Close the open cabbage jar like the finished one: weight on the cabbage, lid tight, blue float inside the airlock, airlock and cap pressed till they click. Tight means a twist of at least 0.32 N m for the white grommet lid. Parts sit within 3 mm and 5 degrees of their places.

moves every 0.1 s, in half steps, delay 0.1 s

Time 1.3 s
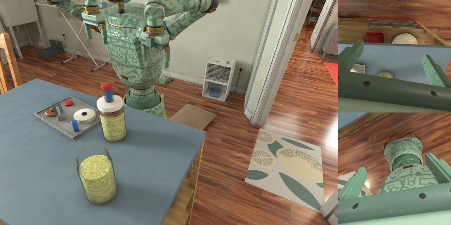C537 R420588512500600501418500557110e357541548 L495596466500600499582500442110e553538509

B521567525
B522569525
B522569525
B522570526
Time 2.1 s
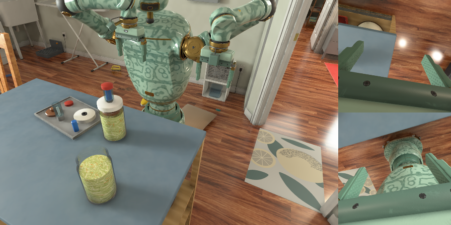C537 R475588457500600501410500543110e404541486 L557596423500600499590500456110e604538477

B520563523
B519558522
B517554520
B516548518
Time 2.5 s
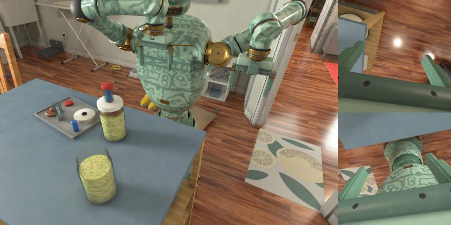C537 R496588439500600501408499538110e427541462 L580596411500600499592500461110e627538466

B514543516
B512537514
B510531511
B508525509
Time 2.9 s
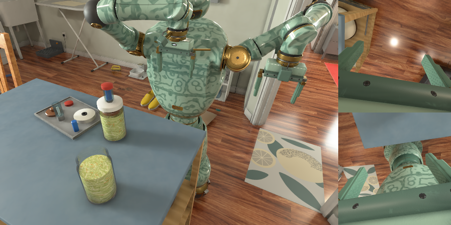C537 R514588427500600501406499534110e443541447 L599596402500600499594500465110e643538459

B506518506
R497498503 B504511504
hold
hold
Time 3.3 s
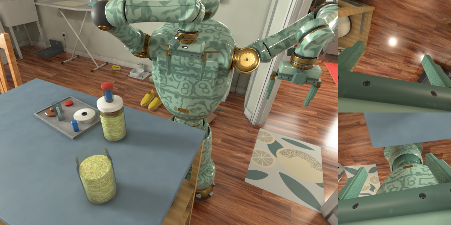C537 R518588424500600501406499533110e448541442 L604596400500600499594500466110e648538457

hold
hold
hold
hold
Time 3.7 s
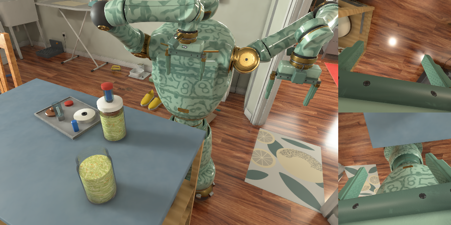C537 R518588424500600501406500533110e448541442 L603596400500600499594500466110e647538457

hold
R501496502 L501496502e495492504
R501484504e503480510 L501484504e482460516
R502466506498500501500e504458520 L501466504498500501500e472430524
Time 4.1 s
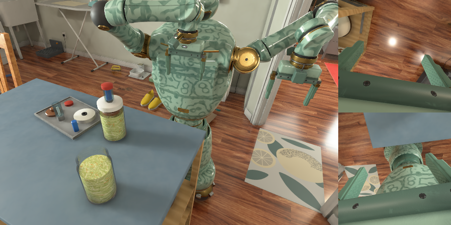C537 R518586424500600501406499533110e448539443 L603593400500600499594500467110e646535459

R500452506e506446525 L501452504e471418522
R499450503e505448523 L501450504e475424514
R499456498e506452519 L500456500e481434506
R499466496e504460513 L499468496e491444497
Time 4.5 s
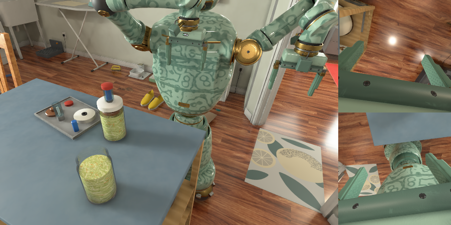C537 R518576425500600500406500533110e450528448 L603584400500600498594500467110e640519462

R499484496502500499500e502478506 L499484496e494464494
L499496498500500500500
hold
hold
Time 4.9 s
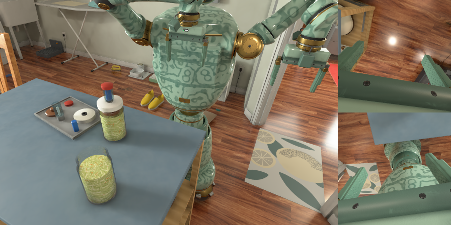C537 R518575424500600501406500533110e450525448 L603583400500600499594500466110e639514461

L499496503500500500500
R499498503498500501460
R482500504500504500460 L496504495496506501500e517518494
R458502507500510500460 L491512486491512505500e539540485
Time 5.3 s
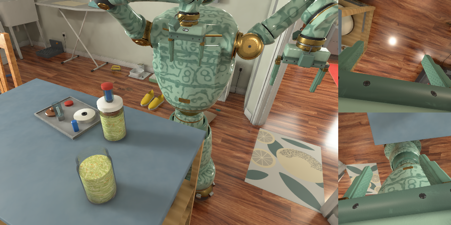C537 R516575424500600501406500535069e449525449 L603583399499600497593500464110e641515461

R430504512500518500472 L483522474485524511500e554560478
R409506517500524500500 L473530462476536516500e560576472
R397510519500526500500 L461540450467548521500
R395512519500528500500 L451546438461554523500
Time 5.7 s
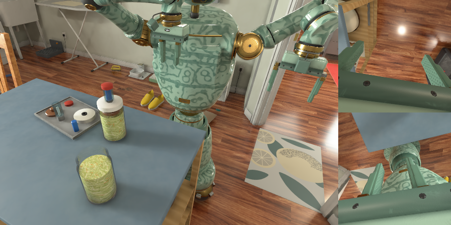C537 R499577427500600500412500548042e433528457 L598589391486598483582502443110e653531454

R395512519500528500500 L443548434459558522500
R394514517503526501500 L437546434456560519500
R394514517503526501500 L426544434452560515500
R395516519501528502500 L418542434451558510500
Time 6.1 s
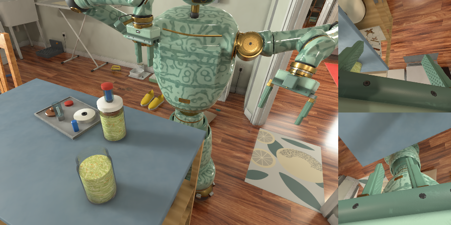C537 R474580431501600501425500567042e416533470 L582600375459584464546484413110e660557443

R395518519501528502500 L412538442449554500500
R394518517501526502500 L408534448449550491500
R396520517500526500500 L404530455446546484500
R396522517500528500500 L397528460446544475500
